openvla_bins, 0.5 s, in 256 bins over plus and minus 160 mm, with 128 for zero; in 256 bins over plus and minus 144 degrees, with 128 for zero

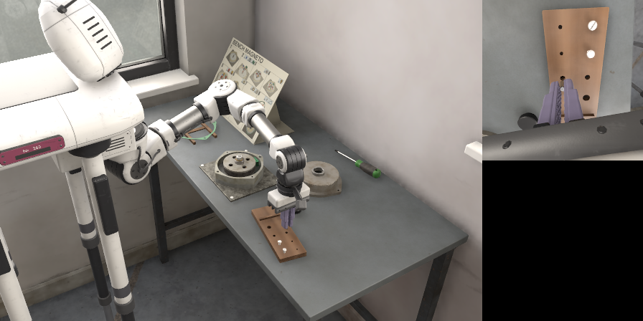R 132 179 1507, 0 82 57, -86 29 -41, 6. Base. Camera 1065, 0 -82 -57

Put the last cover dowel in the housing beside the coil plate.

85 66 148 128 128 128 0 128 128 128
